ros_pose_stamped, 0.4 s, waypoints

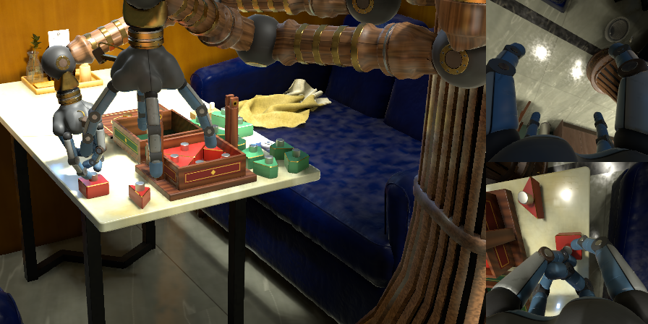R 748 -394 66, -22 13 -97, 83 -49 -26, 0, tips 0 12 158, 24 0 179, 0 -25 113, -25 0 179. L 652 184 358, 0 0 -100, 0 -100 0, 195, tips 0 110 179, 110 0 179, 0 -110 179, -110 0 179. Base. Camera 773 1525 895, -20 -90 -39, -98 20 2
right_pose: {position: {x: 0.7478, y: -0.3944, z: 0.0658}, orientation: {x: -0.861, y: -0.491, z: 0.065, w: 0.114}}
right_gripper: {position: 0.0000}
right_thumb: {thumb_x: 0.0000, thumb_y: 0.0121, thumb_z: 0.1582}
right_index: {index_x: 0.0244, index_y: -0.0002, index_z: 0.1791}
right_middle: {middle_x: 0.0000, middle_y: -0.0247, middle_z: 0.1129}
right_ring: {ring_x: -0.0248, ring_y: 0.0001, ring_z: 0.1789}
left_pose: {position: {x: 0.6523, y: 0.1840, z: 0.3579}, orientation: {x: -1.000, y: 0.000, z: 0.001, w: 0.001}}
left_gripper: {position: 0.1954}
left_thumb: {thumb_x: 0.0000, thumb_y: 0.1097, thumb_z: 0.1789}
left_index: {index_x: 0.1098, index_y: 0.0000, index_z: 0.1788}
left_middle: {middle_x: 0.0000, middle_y: -0.1098, middle_z: 0.1788}
left_ring: {ring_x: -0.1098, ring_y: 0.0000, ring_z: 0.1788}
base: {forward: 0.0000, left: 0.0000, turn_left: 0.000}

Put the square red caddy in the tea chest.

right_pose: {position: {x: 0.7476, y: -0.3936, z: 0.0553}, orientation: {x: -0.861, y: -0.492, z: 0.064, w: 0.111}}
right_thumb: {thumb_x: 0.0000, thumb_y: 0.0146, thumb_z: 0.1556}
right_index: {index_x: 0.0243, index_y: -0.0002, index_z: 0.1792}
right_middle: {middle_x: 0.0000, middle_y: -0.0263, middle_z: 0.1141}
right_ring: {ring_x: -0.0248, ring_y: 0.0001, ring_z: 0.1792}
left_pose: {position: {x: 0.6524, y: 0.1840, z: 0.3578}, orientation: {x: -1.000, y: 0.000, z: 0.001, w: 0.001}}
